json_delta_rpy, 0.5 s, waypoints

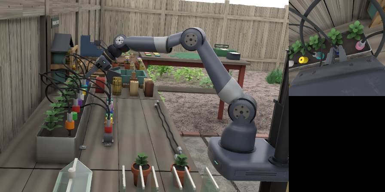R 735 -253 152, 71 2 -71, 1 -100 -2, 15. Base. Camera 626 1259 472, -11 -96 -26, -99 9 7

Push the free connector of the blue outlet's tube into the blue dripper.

{"arm": {"position": {"x": 0.0, "y": 0.0, "z": -16.0}, "rotation": {"roll": 0.0, "pitch": 2.1, "yaw": -0.2}, "grip": 0.00}, "base": {"forward": 0.0, "left": -0.2, "turn_left": 0.0}}
